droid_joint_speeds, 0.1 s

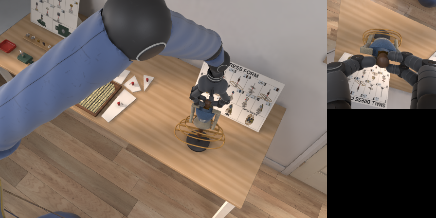R joints 9 128 -73 95 -28 32 29, 200 -1013 1131, -1 0 -100, 55 84 -1, 23, tips 0 -24 159, 15 22 160, -15 22 160. Torso joints 858. Base. Camera -327 -639 2087, 50 -17 -85, -32 -95 0

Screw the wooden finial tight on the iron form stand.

[0.00, 0.00, 0.00, 0.00, 0.00, 0.00, 0.00, 0.89, 0.000, 0.014, 0.001, 0.000, 0.018, 0.001, 0.000, -0.015, 0.000, 0.000, 0.000, 0.000, 0.00]
